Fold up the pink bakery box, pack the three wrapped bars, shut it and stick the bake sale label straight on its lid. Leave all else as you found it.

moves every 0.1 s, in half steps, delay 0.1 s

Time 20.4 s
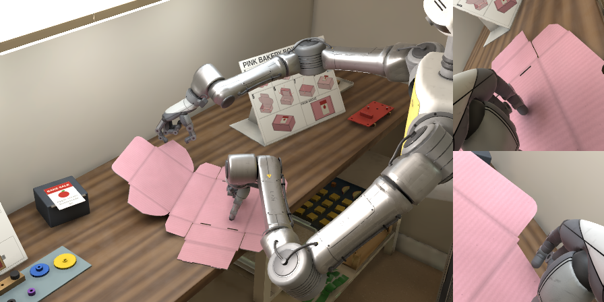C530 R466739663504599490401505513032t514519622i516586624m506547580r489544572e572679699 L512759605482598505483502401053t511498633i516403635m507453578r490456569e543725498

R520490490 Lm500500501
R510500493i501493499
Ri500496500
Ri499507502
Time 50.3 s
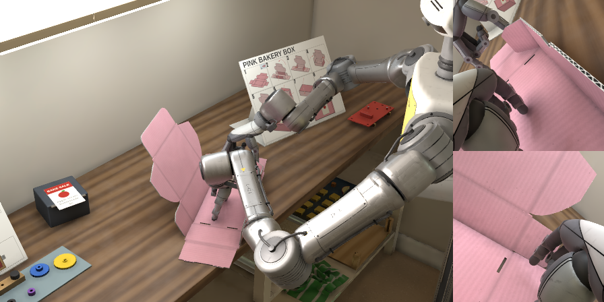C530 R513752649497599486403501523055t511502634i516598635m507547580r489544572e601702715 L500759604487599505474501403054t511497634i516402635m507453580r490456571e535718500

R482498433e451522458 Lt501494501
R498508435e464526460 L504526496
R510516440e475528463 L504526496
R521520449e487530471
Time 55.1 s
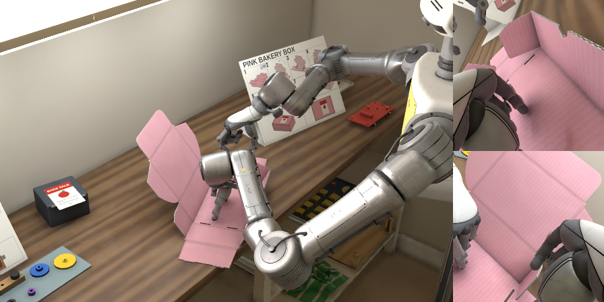C530 R512735642496600493400496495031t514518623i517583624m507547580r489544572e596692716 L500759604487599505474501403053t511496634i516401636m507453580r490456571e535718500

R515510559505464506500t500500501i500499499m500500501
R514516560505466506500t500498498i499504500r500500501
R512524562504466507500
R512534562504466507500
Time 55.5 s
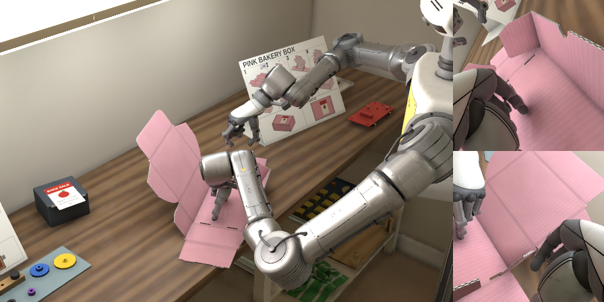C530 R515737655493600496405492469029t514519624i517581623m507547581r489544571e608684725 L500759604487599505474501403053t511497634i516402636m507453580r490456571e535718500

R512550562505466509500e535466517
R510560561505468509500e525472513 Li503506500
R509560554504472507500 Lt500497501
R506556546503476506500
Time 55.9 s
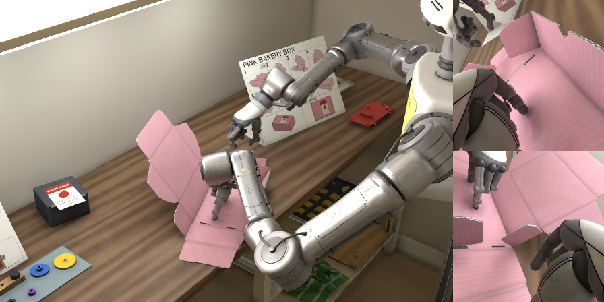C530 R517747668488599497417488446030t514519622i516583623m507547581r489544571e616677729 L500759604487599505474502403053t511497633i516402636m507453580r490456571e535718500

R504544534503482506500
R504534526504488504500
R504518513503494503500
Lt501496501i503506502
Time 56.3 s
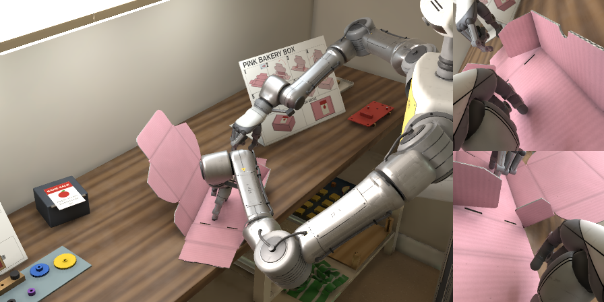C530 R518757677484599497426486435030t514519622i516583623m507547581r489544571e617675729 L501759605487599504475501403053t511497634i516402635m507453580r490456571e535718500

hold
Lt501496500
Li503505501
hold
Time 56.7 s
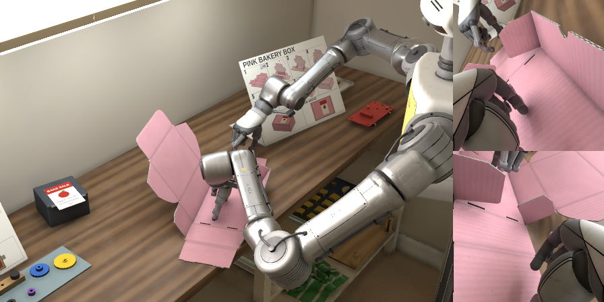C530 R518757677483599497426486434030t514519622i516583623m507547581r489544571e617675729 L500759604487599504475501403053t511497634i516402636m507453580r490456571e535718500

R499500496
R500500494500498500500
hold
hold
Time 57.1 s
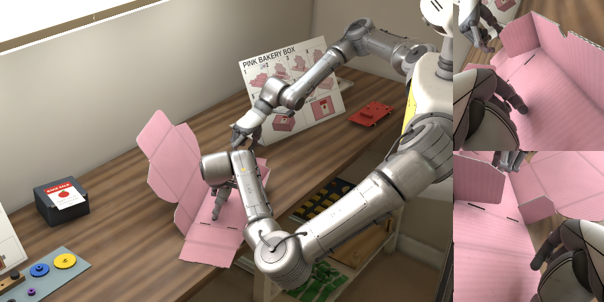C530 R518758677483599497427486434030t514519622i516583623m507547581r489544571e617675729 L500759604487599505475501403053t511497634i516402636m507453580r490456571e535718500

Li503505501
R499500499
R499508499
R499518501500500497500
R499524501
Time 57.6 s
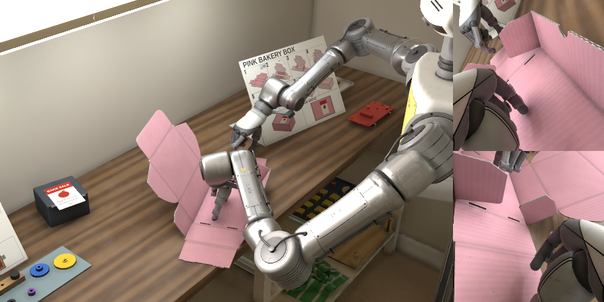C530 R518759677484599497427486433030t514519622i516583623m507547581r489544571e616675729 L500759604487599505475501403053t511497634i516402636m507453580r490456571e535718500

R497518500
R499514496
R498504489
R497502484
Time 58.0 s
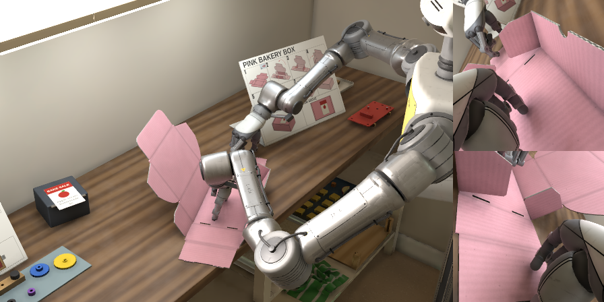C530 R518762677485599497427487433030t514518622i516583623m507547581r489544571e615677728 L500759604487599505475501403053t511497634i516402636m507453580r490456571e535718500

R495502483 Li503504500
R496500487
R500494492
R500484492t500502500
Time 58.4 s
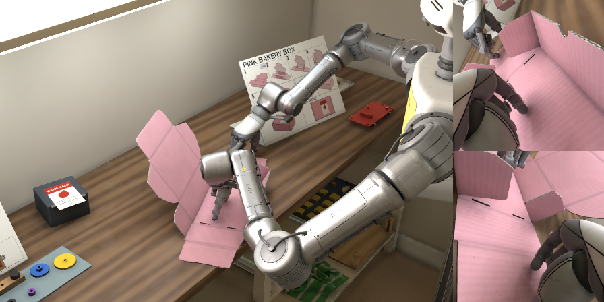C530 R517762675485599497427487433032t514517622i516583623m507547581r489544571e614679728 L500759604487599504475501403053t511497634i516401635m507453580r490456571e535718500

R500474492
R498460489t501504500 Li503504502
R497446481
R494436473t501506499
